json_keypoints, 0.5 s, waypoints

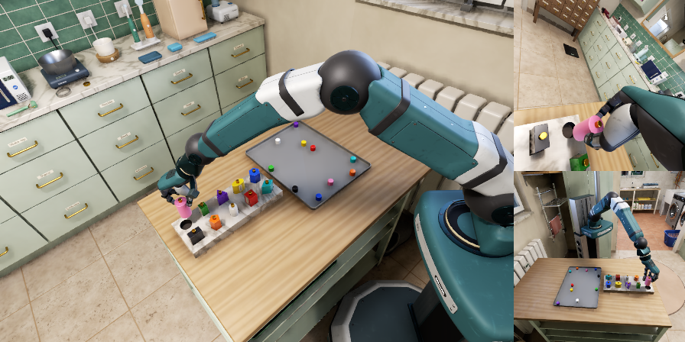R 740 -190 890, -1 -4 -100, 99 -17 -1, 19, tips 15 22 125, 15 69 126, 6 44 67. Base. Camera 438 335 1550, 9 -69 -72, -100 -4 -9
{"arm": {"points": [741.4, -184.9, 1010.1, 720.4, -186.8, 890.4, 759.1, -193.3, 890.1], "thumb": [15.3, 22.2, 124.6], "index": [15.5, 68.9, 125.9], "middle": [6.3, 43.9, 66.8]}, "base": [0.0, 0.0, 0.000]}

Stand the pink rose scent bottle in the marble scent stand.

{"arm": {"points": [747.9, -175.2, 978.1, 735.0, -178.1, 858.2, 759.2, -182.2, 858.2], "thumb": [15.2, 28.7, 123.6], "index": [16.1, 62.5, 124.8], "middle": [6.2, 43.8, 67.7]}, "base": [0.7, 0.0, 0.000]}
